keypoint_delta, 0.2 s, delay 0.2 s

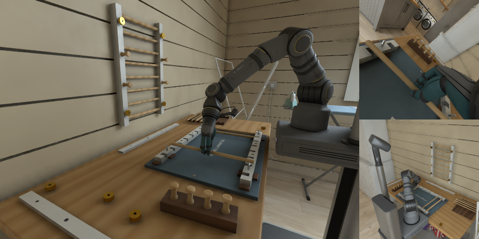R 100 255 570, 1 100 0, -47 0 -88, 7, tips 13 30 104, 18 49 106, 4 50 106. Base. Camera 309, 0 24 97, 100 0 0

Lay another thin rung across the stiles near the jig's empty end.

R492503504505500490511500502t501513495i499491497m499494498 B500500500
